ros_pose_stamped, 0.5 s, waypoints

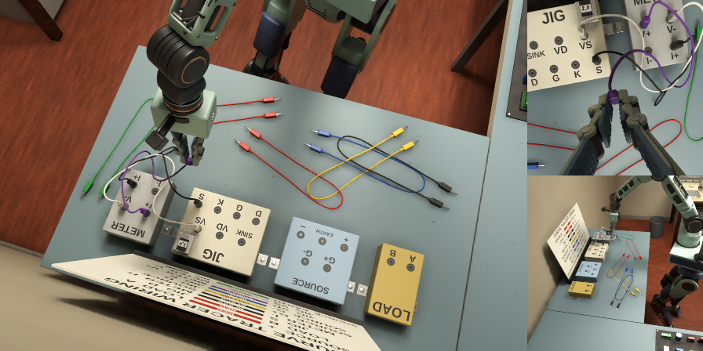R 583 45 971, 20 2 -98, 39 -92 7, 11. Base. Camera 729 342 1772, -23 -18 -95, -58 81 -1
pose: {position: {x: 0.5829, y: 0.0453, z: 0.9708}, orientation: {x: 0.974, y: 0.201, z: 0.100, w: 0.013}}
gripper: {position: 0.0107}
base: {forward: 0.0000, left: 0.0000, turn_left: 0.000}

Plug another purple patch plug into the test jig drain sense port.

pose: {position: {x: 0.6410, y: 0.1435, z: 0.9572}, orientation: {x: 0.939, y: 0.147, z: 0.307, w: -0.042}}
gripper: {position: 0.0002}
